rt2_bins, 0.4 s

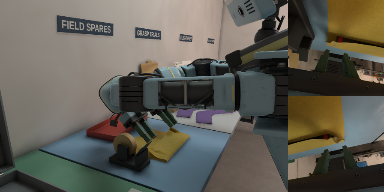R 456 -100 863, -74 0 -67, 0 -100 1, 34. L 458 102 865, -75 0 -66, 0 -100 0, 34. Base. Camera 77 844 1199, 48 -85 -21, -87 -49 4

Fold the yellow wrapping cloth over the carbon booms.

0 166 126 123 127 57 129 177 166 130 122 127 57 128 177 128 128 128
